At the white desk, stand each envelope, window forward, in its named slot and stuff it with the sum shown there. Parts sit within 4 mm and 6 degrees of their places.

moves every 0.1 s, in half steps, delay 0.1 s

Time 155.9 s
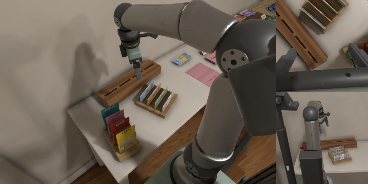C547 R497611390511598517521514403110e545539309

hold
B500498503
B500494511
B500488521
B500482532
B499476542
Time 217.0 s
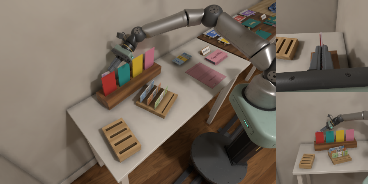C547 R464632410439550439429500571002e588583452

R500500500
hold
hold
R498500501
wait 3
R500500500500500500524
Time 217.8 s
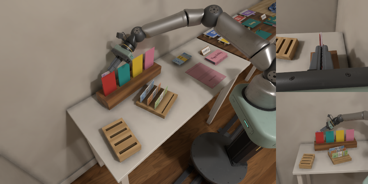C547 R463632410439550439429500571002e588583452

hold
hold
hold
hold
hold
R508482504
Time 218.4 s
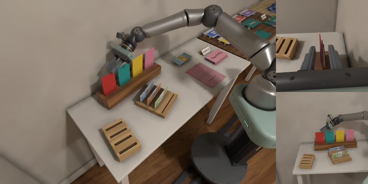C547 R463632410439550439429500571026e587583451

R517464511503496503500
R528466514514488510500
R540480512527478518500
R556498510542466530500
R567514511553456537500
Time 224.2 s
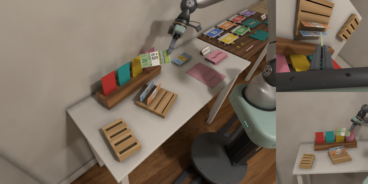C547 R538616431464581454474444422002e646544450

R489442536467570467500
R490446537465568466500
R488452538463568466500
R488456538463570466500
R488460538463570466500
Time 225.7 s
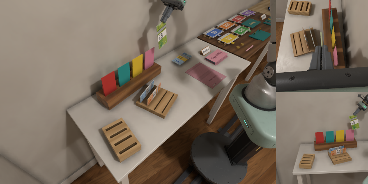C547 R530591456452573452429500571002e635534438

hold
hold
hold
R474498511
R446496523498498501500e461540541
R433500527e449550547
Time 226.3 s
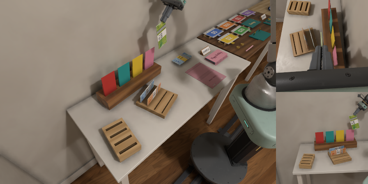C547 R528590457452573452429500571002e633535439

R435506527498500501500e444546534
R442514516500502500500e448538522
R454524507e464534517
R473532495502500499500e484526516
R487540487504500499500e499512511
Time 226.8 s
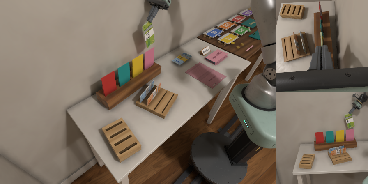C547 R511594462452573451429501570002e619549449

R500546483
R511550482500500500500
R511548490496500501500
R507542502495500504500
R510530509491500510500
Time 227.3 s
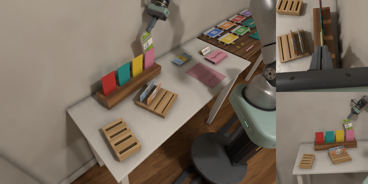C547 R512607459452573451429501570002e622551452

R515520514486500515500
R519516519482500517500
R519516523481500517500
R517526519484500516500
R517542518489500512500
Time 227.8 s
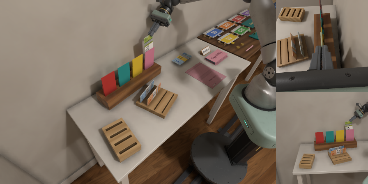C547 R516612463444559442429501570002e630559460

R510558511492500507500
R505568509
R503566503498500501500
R502556499
R500532500
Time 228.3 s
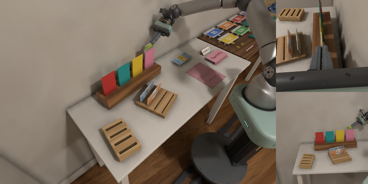C547 R519629466440551439429501570002e633572468

hold
hold
hold
R501500502500500500524
hold
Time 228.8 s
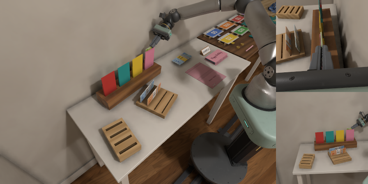C547 R519632466440551439429501570002e633573468

R500500500
hold
hold
hold
R506482504
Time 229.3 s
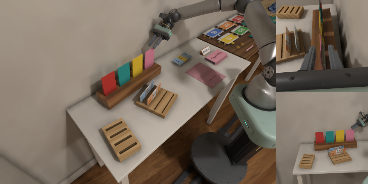C547 R519632466440551439429501570026e633573468

R513464508503498503500
R518466498514490510500
R521480482525480517500
R525498468539468527500
R525512457548458536500
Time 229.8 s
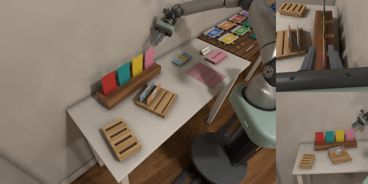C547 R523626464441554440422484561026e639568466

R523522456554450540500
R517528458556446540500
R513530459556442540500
R510532463554442540500
R509534465552440541500
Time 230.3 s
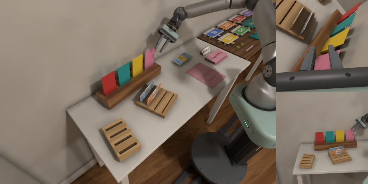C547 R528633452449564443423436498026e644571468

R507534466552438539500
R507534466549436538500
R508536463548434536500
R508536463547434537500
R507536464547432537500
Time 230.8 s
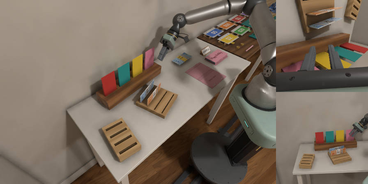C547 R530642443457573447473433430026e644579471

R507536466544430536500e484512503
R508538463542430534500e480500498
R508536463541428532500e478500499
R507536464539426533500e476496498
R507534466536428530500
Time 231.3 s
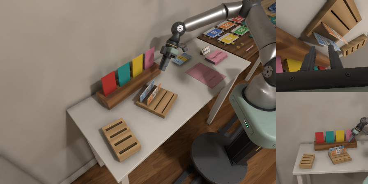C547 R532652432466581452547470417026e638580471

R507532470533434527500e475494496
R505526477524448521500e479492495
R503516484515466514500
R504508492508482506500
R501502497503494501500
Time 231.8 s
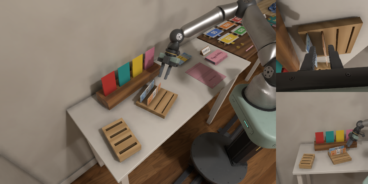C547 R534659426472585456584500446026e634580471

hold
hold
R496510495
R492522490
R490532484
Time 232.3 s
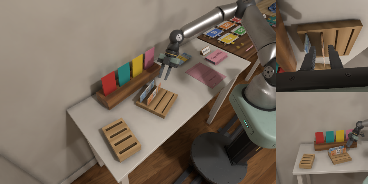C547 R533661425472585456585500447026e632581471

R489534481e473502497
R490528484e472492493
R492520490e478490493
Re490494495
R499502498
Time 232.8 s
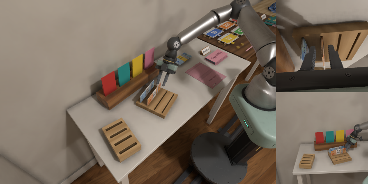C547 R531668421472585456585500447026e626581470

hold
R500500500
R500500500500500500474
hold
hold
hold
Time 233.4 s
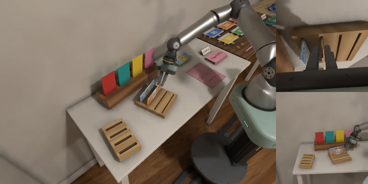C547 R531668421472585456585500447002e626580470

hold
hold
R500478500
R500454500
R500438500499502498500
R497428499496510495500
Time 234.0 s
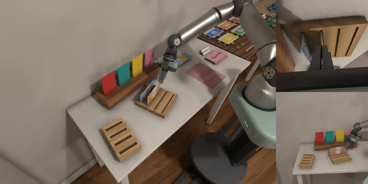C547 R531662421472585456585500447002e628578469

R490416495489530487500
R484410491482548479500
R479410488476562472500
R476412487472570469500
R475418490472572467500
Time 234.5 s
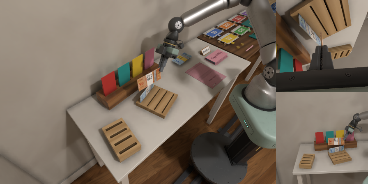C547 R526636419469584455547473416002e630558459

R473424490469572466500
R471428491467572467500
R472432493467572467500
R470434493467572467500
R471438495467570467500
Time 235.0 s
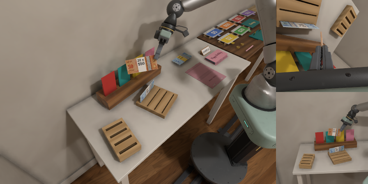C547 R519616417464581454473444422002e627543446

R469442496467570465500
R465446497465570466500
R464452500465570466500
R465456502463570466500
R463460502463568466500
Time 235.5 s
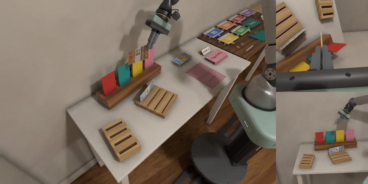C547 R509601416459578453419445480002e621535434

R460466506463568466500
R458472508460568465500
R458474508460566465500
R459478510464562468500e472508497
R463482509464556470500e478516510
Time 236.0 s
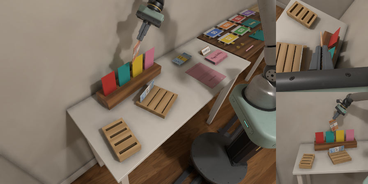C547 R498593418455575452415480549002e613535430

R471486508471544478500e482514510
R479490505482530485500e490510508
R490494501491516493500
R498500501497506497500
hold
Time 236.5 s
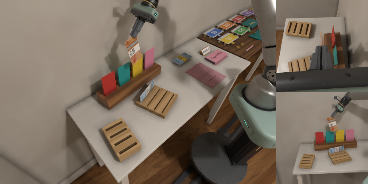C547 R493591419452574452429500571002e610537432

hold
R474496511
R448494522499498503500e451544523
R433502527e438560528
R435506527e434558517
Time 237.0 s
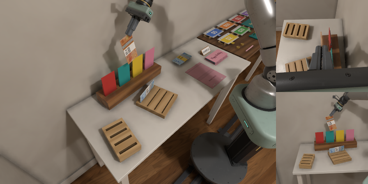C547 R484590423452573451429500570002e601545435

R442514516500500500500e441554508
R454524507e454548507
R472534497502500499500e472530505
R489540487
R502546480502500499500
